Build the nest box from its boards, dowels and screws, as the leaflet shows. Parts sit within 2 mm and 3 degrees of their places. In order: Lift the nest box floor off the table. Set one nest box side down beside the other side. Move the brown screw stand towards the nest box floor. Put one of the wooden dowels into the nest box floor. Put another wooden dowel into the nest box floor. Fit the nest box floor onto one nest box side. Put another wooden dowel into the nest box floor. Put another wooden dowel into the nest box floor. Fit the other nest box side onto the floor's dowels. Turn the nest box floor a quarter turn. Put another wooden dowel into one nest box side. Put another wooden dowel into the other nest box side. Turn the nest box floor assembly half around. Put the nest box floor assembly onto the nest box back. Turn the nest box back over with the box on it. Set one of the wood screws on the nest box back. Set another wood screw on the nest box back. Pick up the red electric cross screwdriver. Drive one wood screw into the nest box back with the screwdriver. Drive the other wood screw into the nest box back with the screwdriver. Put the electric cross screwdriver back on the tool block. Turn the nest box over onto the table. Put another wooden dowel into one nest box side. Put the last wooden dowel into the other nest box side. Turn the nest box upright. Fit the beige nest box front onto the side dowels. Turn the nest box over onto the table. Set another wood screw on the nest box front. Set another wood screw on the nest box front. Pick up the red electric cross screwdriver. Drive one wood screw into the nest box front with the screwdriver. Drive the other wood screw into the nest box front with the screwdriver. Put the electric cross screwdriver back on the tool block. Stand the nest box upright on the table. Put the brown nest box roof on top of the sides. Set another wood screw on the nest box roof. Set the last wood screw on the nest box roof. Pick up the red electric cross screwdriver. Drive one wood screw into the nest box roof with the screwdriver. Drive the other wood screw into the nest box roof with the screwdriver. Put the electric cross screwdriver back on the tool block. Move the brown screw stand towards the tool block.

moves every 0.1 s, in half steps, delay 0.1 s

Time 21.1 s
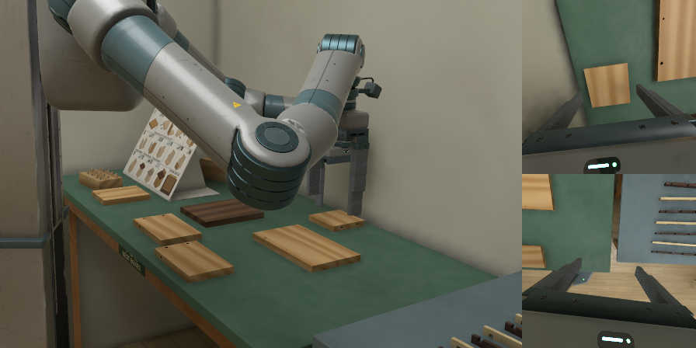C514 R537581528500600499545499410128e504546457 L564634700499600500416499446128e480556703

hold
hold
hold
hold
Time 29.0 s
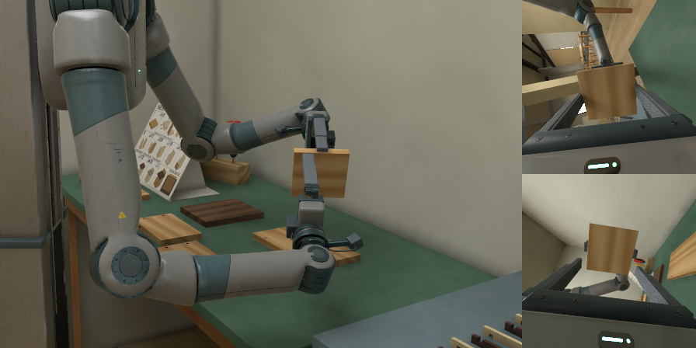C514 R529583582501465594500594535128e450596489 L538582586499535406500594535119e464582682

R499480549
R499482541
R498488527
hold
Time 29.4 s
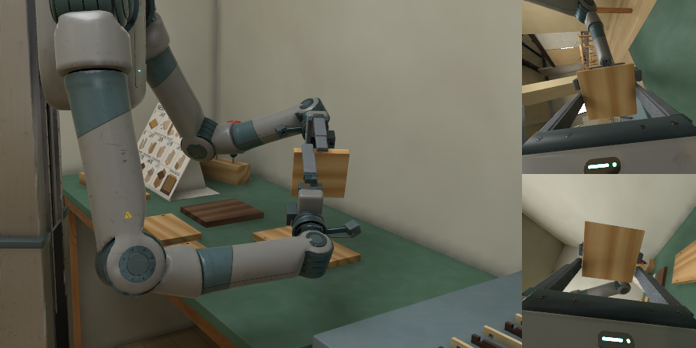C514 R530580590501465594500594535128e451597493 L538582586499535406500594535119e464582682

hold
hold
R498498498500500500460
R498498500500500500460
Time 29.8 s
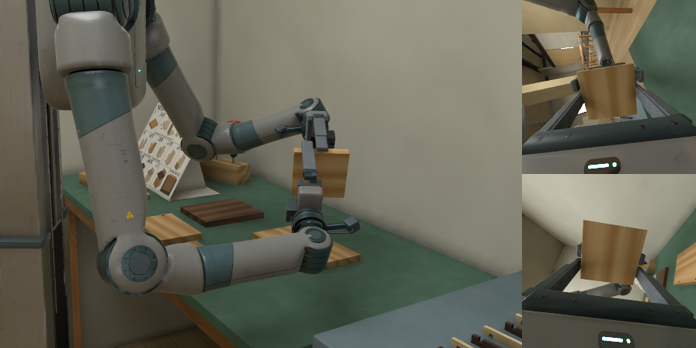C514 R529580591501465594500594535128e451597493 L538582586499535406500594535119e463582682

R498498500500500500460
R498500500500500500490
R498498500500500500490
R498498498500500500490
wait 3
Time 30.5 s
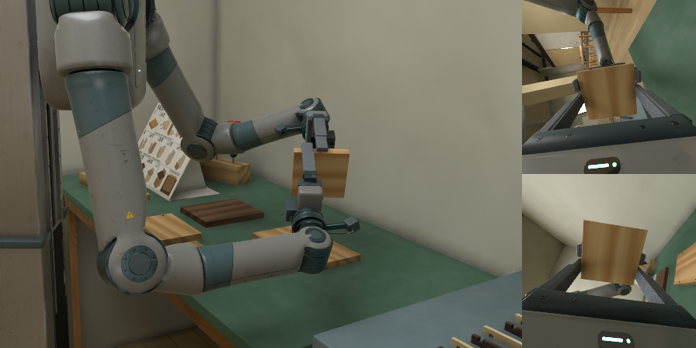C514 R529580591501465594500594535119e451597493 L538582586499535406500594535119e464582682

hold
L498498498500500500510
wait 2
R498498500
L497492515
L497484540
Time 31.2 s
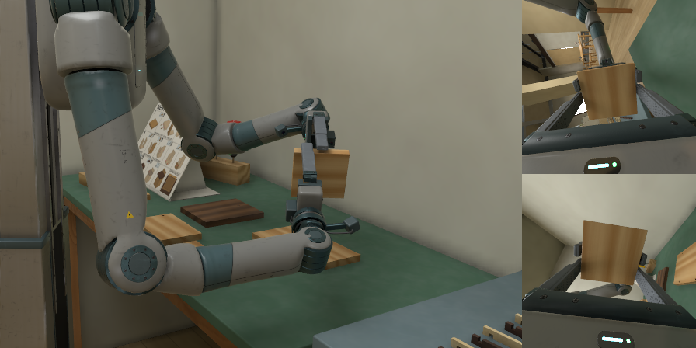C514 R529580591501465594500594535119e451597493 L538582586499535406500594535128e464582682

L495472562502502498500
L492466574507502494500
L472468576515506486500
L439482577530512477500
